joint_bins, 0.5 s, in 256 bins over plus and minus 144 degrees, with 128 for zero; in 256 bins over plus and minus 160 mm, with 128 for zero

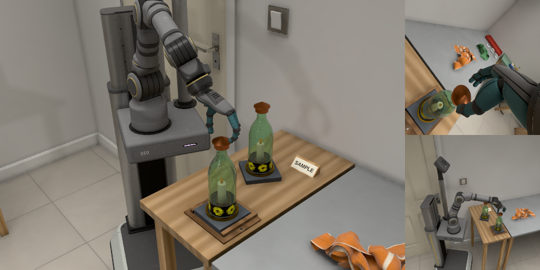R joints -22 13 -19 88 29 50 -44, 538 110 262, 0 0 -100, 82 57 0, 53, tips 13 6 104, 20 71 106, 5 71 105. Torso joints 501. Base. Camera 1392 -170 774, -84 23 -50, 28 96 -4

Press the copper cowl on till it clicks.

128 128 128 128 128 129 128 69 128 141 128 128 116 127 128 117 128 128 128 128 128
